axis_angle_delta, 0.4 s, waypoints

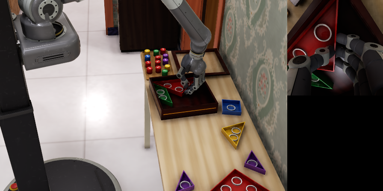R 672 42 722, -8 11 -99, 56 -82 -14, 0, tips 0 -11 174, 30 9 177, 0 9 177, -30 9 177. Base. Camera -97 -1288 1814, 30 74 -60, 93 -38 0

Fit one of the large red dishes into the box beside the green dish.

position: 0.0 0.0 -0.2; rotation: 0.00 -1.00 0.01 0.3; thumb: 0.0 2.3 -1.3; index: 0.0 -1.3 -0.6; middle: 0.0 -1.3 -0.6; ring: 0.0 -1.3 -0.6
